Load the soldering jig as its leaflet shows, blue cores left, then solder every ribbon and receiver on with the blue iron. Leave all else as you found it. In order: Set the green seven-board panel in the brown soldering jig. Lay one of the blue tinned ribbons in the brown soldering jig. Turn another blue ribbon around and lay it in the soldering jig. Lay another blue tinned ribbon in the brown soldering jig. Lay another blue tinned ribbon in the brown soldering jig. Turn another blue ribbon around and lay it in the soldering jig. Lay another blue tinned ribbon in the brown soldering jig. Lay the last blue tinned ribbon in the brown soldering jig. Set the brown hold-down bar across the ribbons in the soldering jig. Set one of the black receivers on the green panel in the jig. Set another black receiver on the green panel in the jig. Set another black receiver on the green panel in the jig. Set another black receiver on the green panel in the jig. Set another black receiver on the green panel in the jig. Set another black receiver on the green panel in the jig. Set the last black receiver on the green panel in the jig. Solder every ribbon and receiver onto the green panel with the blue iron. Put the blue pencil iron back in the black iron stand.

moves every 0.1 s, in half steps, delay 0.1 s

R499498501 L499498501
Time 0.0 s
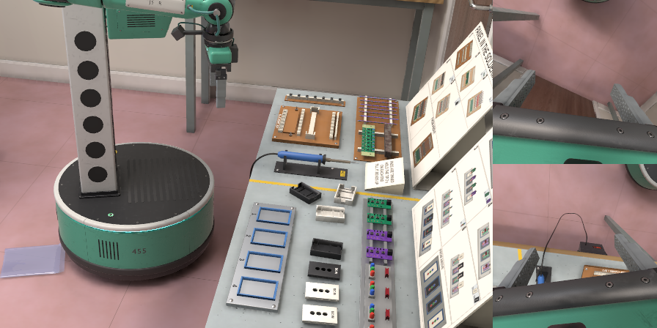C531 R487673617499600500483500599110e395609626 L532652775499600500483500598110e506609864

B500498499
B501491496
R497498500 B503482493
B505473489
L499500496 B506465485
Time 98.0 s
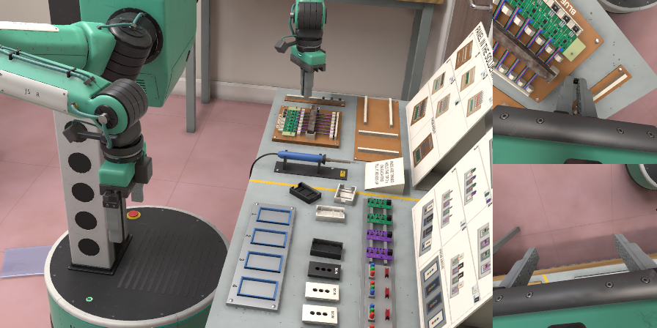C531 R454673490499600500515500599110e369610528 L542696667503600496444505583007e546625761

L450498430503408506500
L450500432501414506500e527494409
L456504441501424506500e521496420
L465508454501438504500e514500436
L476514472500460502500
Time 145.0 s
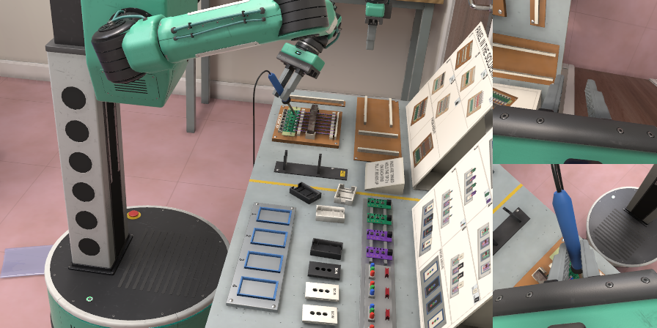C531 R525684638452576457432499574017e528606578 L590671701499600500515500599032e536622777

hold
hold
hold
hold
hold
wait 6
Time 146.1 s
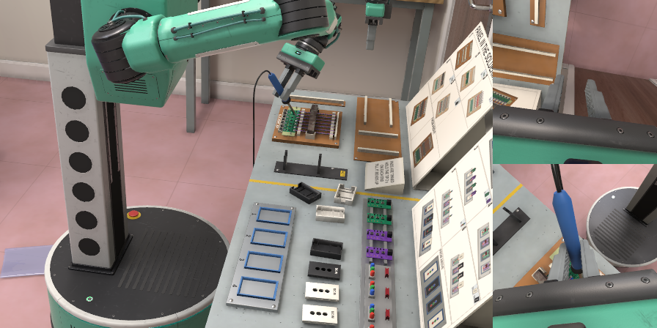C531 R525684638452576457432499574017e528606578 L590671701499600500515500599032e536622777

hold
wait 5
R498494500
R499490504
R501490514
R500494520
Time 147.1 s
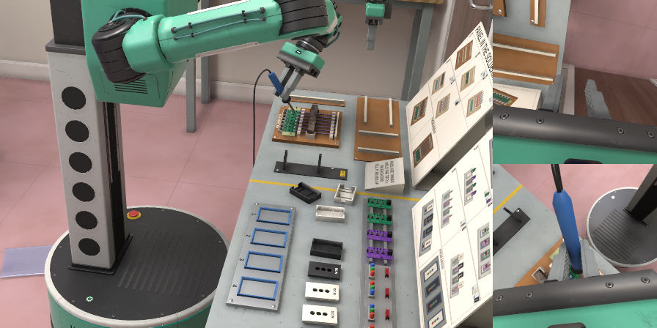C531 R525683639452576457432499574017e529606579 L590671701499600500515500599032e536622777

R500500518
R500504510
R501504504
R500504500
R498502498
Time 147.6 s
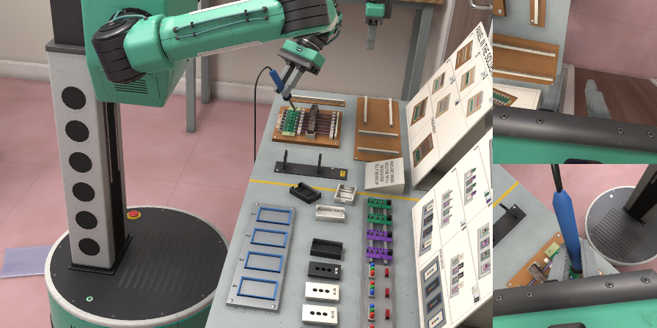C531 R526683642452576457432499574017e529607582 L590671701499600500515500599032e536622777

hold
hold
hold
hold
hold
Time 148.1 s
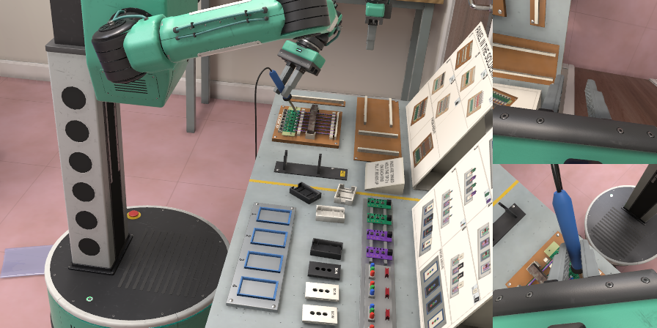C531 R526684643452576457432499574017e529607582 L590671701499600500515500599032e536622777

hold
hold
hold
hold
hold
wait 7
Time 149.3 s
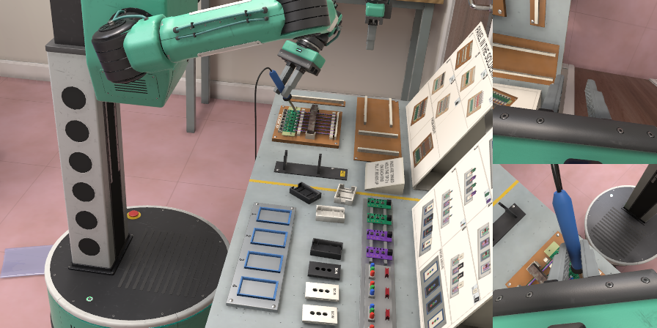C531 R526684642452576457432499574017e529607582 L590671701499600500515500599032e536622777

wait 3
R498494500
R499492504
R500492512498500500500
R500494520
R500498520e504502522
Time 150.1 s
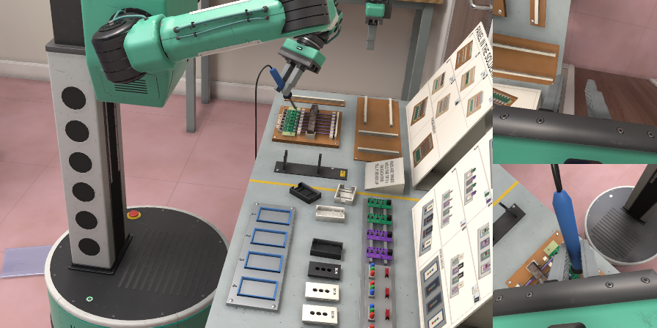C531 R526683645451576456432499574017e530607585 L590671701499600500515500599032e536622777

R500502512e503502516
R499504504e502504508
R498506500e502508502
Re502506500
hold
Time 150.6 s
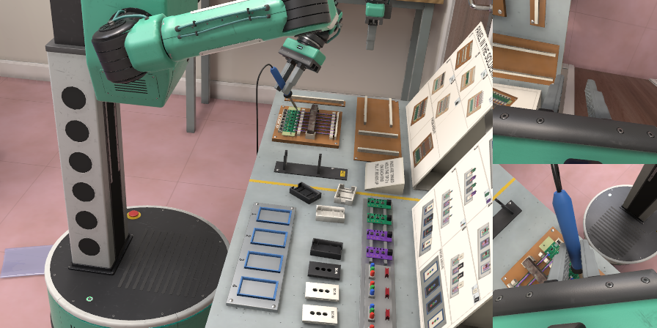C531 R526684647452576456432499574017e530607587 L590671701499600500515500599032e536622777

hold
hold
hold
hold
hold
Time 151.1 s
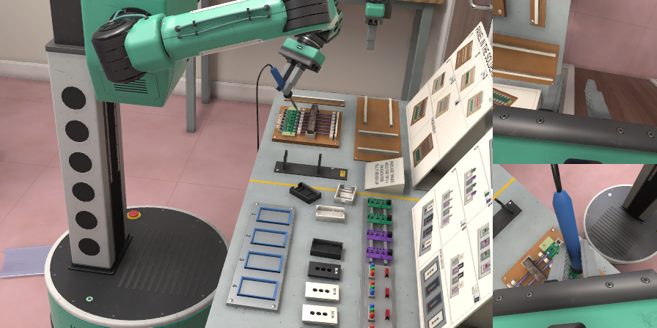C531 R526684647452576456432499574017e530607587 L590671701499600500515500599032e536622777

hold
hold
hold
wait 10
R496496499
R489492498
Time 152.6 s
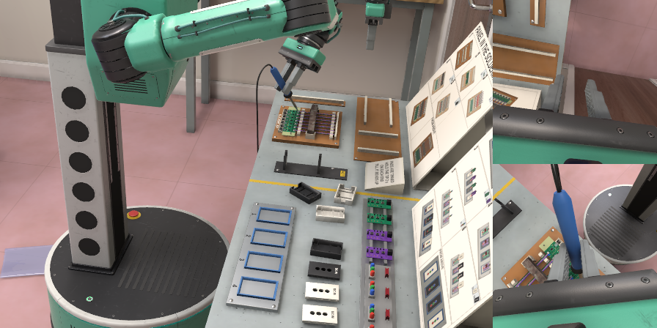C531 R526684647452576456432499574017e530607587 L590671701499600500515500599032e536622777

R478492500
R466494503
R468500502
R480504502
R492506500
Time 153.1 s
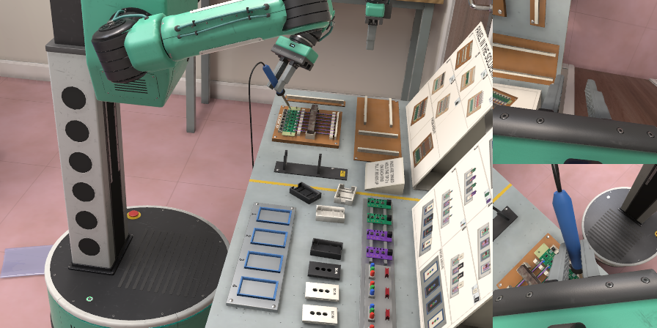C531 R521683648452576456432500573017e530606587 L590671701499600500515500599032e536622777

R496504499
R498502498
hold
R498500498500500502500
hold
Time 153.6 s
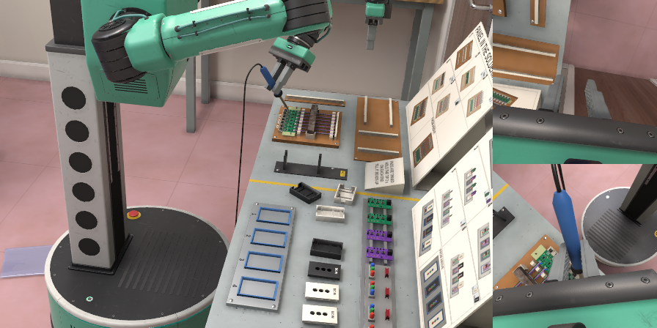C531 R520684648452576456432499574017e530607587 L590671701499600500515500599032e536622777

hold
hold
hold
hold
hold
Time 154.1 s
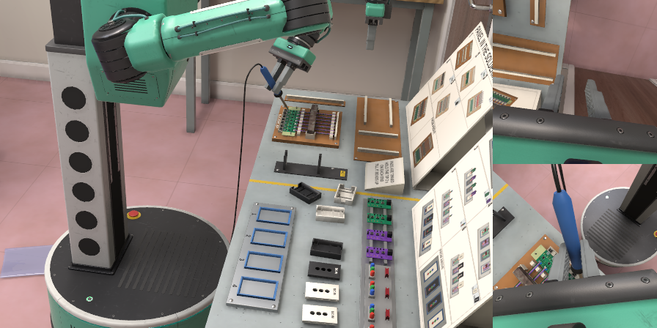C531 R520684648451576456432499574017e530607586 L590671701499600500515500599032e536622777

hold
hold
hold
hold
hold
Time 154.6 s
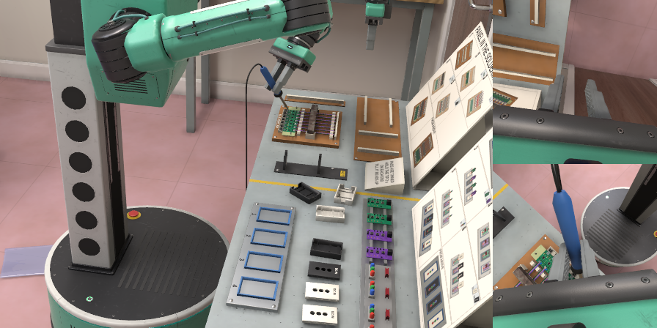C531 R520684648451576456432499574017e530607586 L590671701499600500515500599032e536622777

hold
hold
hold
hold
hold
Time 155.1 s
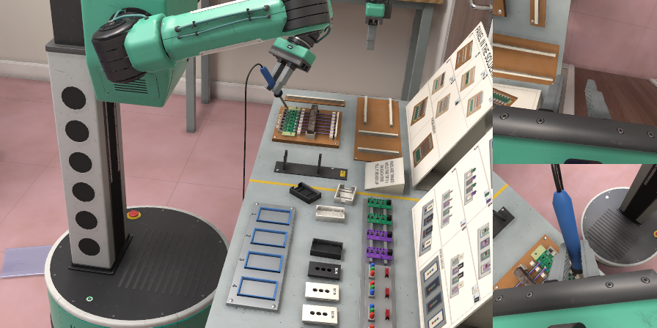C531 R520684648451576456432499574017e530607586 L590671701499600500515500599032e536622777

hold
hold
hold
hold
hold
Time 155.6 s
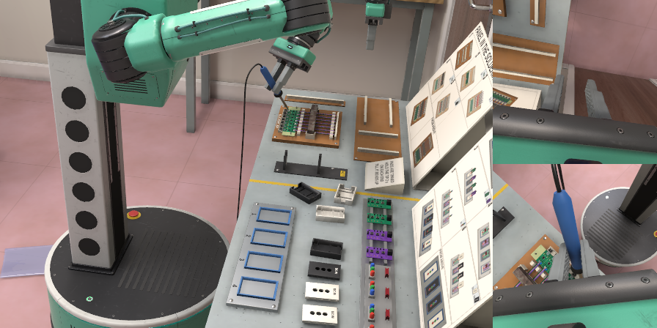C531 R520684648451576456432499574017e530607586 L590671701499600500515500599032e536622777

R497496496
R497492494
R495492485e496490491
R493494477
R494498479
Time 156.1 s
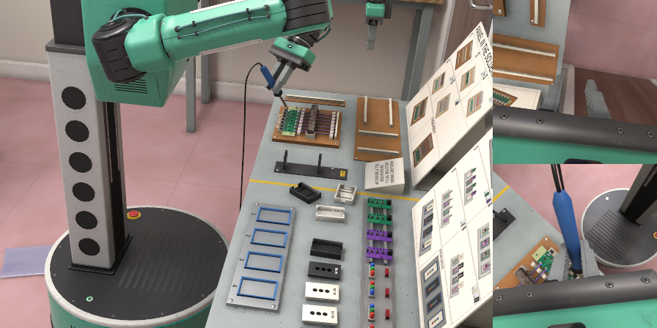C531 R520683647451575456432499574017e530606585 L590671701499600500515500599032e536622777

R497502486
R498506492
R497506496
hold
hold
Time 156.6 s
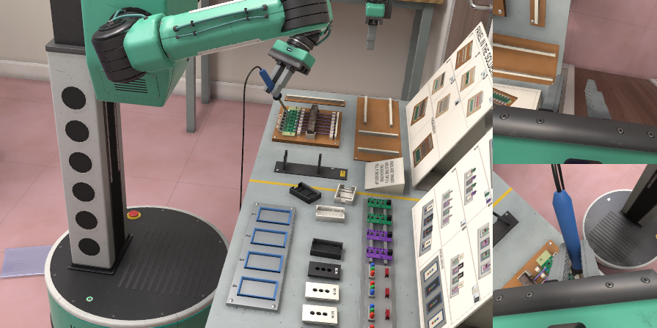C531 R519684643451576456432499574017e529606583 L590671701499600500515500599032e536622777

hold
hold
hold
hold
hold
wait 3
